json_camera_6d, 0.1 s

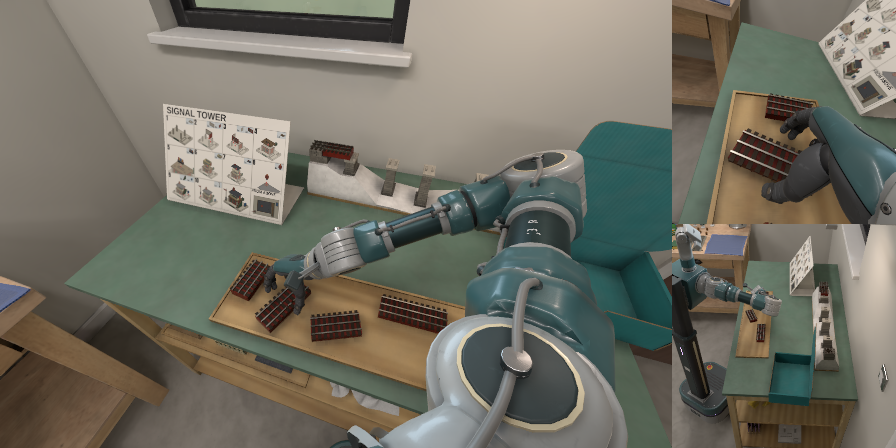R -119 167 618, -23 84 50, -76 -47 45, 73, tips 15 3 125, 24 91 126, 7 89 125, -10 40 66, -21 39 59. Base. Head -42 46. Camera 605, 0 -69 -72
{"arm": {"position": [-0.119, 0.167, 0.618], "rotation": [-0.610, 0.278, -0.742, -0.759, -0.473, 0.447], "gripper": 0.073, "thumb": [0.015, 0.003, 0.125], "index": [0.024, 0.091, 0.126], "middle": [0.007, 0.089, 0.125], "ring": [-0.010, 0.040, 0.066], "little": [-0.021, 0.039, 0.059]}, "base": [0.000, 0.000, 0.000], "head": [-0.733, 0.801]}

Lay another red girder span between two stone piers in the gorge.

{"arm": {"position": [-0.120, 0.176, 0.629], "rotation": [-0.610, 0.279, -0.742, -0.759, -0.474, 0.446], "gripper": 0.065, "thumb": [0.015, 0.007, 0.125], "index": [0.024, 0.087, 0.126], "middle": [0.007, 0.084, 0.125], "ring": [-0.010, 0.040, 0.066], "little": [-0.021, 0.040, 0.059]}, "base": [0.000, 0.000, 0.000], "head": [-0.733, 0.801]}
